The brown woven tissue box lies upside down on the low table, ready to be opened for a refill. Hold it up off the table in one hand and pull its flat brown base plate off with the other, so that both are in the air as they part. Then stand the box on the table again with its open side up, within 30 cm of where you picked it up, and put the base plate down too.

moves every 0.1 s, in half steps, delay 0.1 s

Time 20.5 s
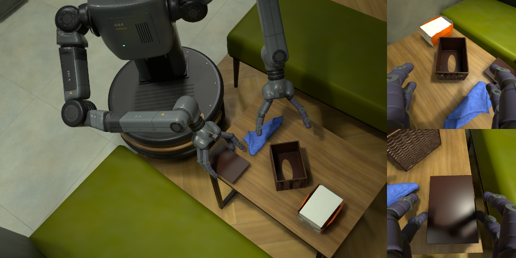C559 R472894444544581461432501427133t522422676i522574677m478563677r478438676e338851482 L529865459507571430400501492151t522588676i522412676m478412676r478588676e507735569

Rt500494500i500505500m500503500r500496500
R499500502t500494499i500508500m500512500r500487500
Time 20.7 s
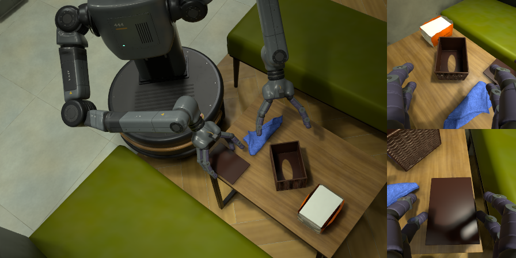C559 R472894444544581461432501427139t522418676i522576677m478564677r478438676e338851482 L529865459507571430400501492151t522588676i522412676m478412676r478588676e507735569

R495488504t500493499i500510499m500524499r500471498e499502502
R492474509t500496500i500507500r500469496
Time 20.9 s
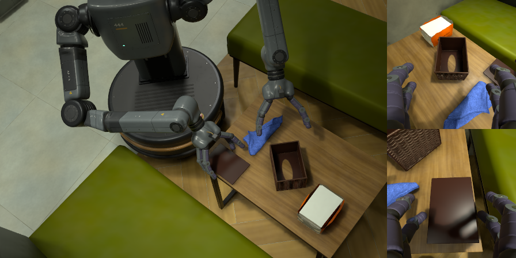C559 R472894444544581461432501427148t522414676i522582676m478570677r478430677e337851482 L529865459507571430400501492151t522588676i522412676m478412676r478588676e507735569

R489458512t500499500i500504500m500512499r500484498
R486446513r500499501
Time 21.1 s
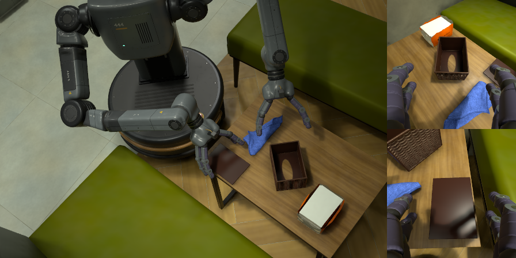C559 R471890445544581460432501426151t522411675i522587676m478587676r478408674e337851482 L529865459507571430400501492151t522588676i522412676m478412676r478588676e507735569

R486438513t500501500r500505502 L500500500
R486436513r500505501
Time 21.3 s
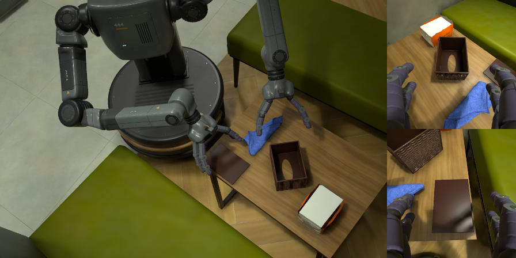C559 R469884447544580460432501426151t522412676i522588676m478588676r478409675e335849481 L529865459507571430400501492151t522588676i522412676m478412676r478588676e507735569

R487442511499500502500
R490448510
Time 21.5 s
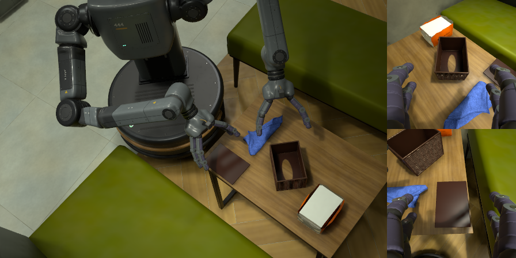C559 R468877448544580460432501426151t522412676i522588676m478587676r478412676e335847480 L529865459507571430400501492151t522588676i522412676m478412676r478588676e507735569

R491456508e501490494
R492466507
